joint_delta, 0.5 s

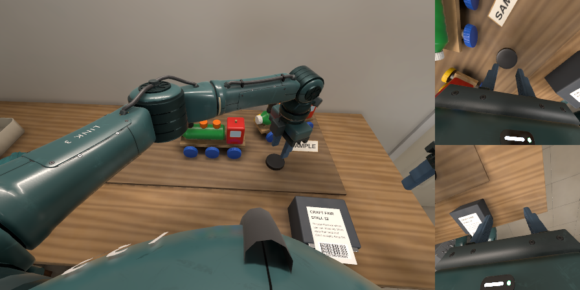R joints 63 78 -56 120 89 -99 39, 368 -357 190, 1 0 -100, 1 -100 0, 67. L joints 78 -10 -86 51 77 -87 1, 507 -99 87, 0 0 -100, -86 -50 0, 38. Torso joints 402. Base. Head 10 49. Camera 106 14 527, 65 12 -75, 18 -98 0

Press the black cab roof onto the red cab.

R501500500500501499500500 L480495494484486520491500 B500500500 E499500
